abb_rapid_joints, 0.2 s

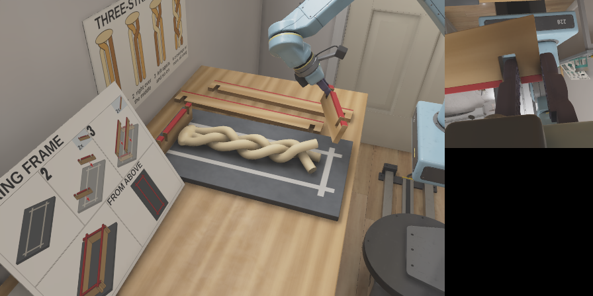R joints -14 40 10 94 -36 107 -26, 450 159 139, -63 -21 -75, 31 -95 0, 20. Torso joints 499. Base. Camera 389 1152 687, 27 -74 -62, -94 -35 0
MoveAbsJ [-14.4,39.9,10.4,94.2,-35.9,106.5,-26.2], vmax, fine, tool0;
g_MoveTo 19.6;
Set_torso [498.7];
Set_base [0.0,0.0,0.0];

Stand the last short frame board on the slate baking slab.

MoveAbsJ [-16.9,45.0,11.2,90.6,-29.6,114.8,-21.3], vmax, fine, tool0;
g_MoveTo 0.0;
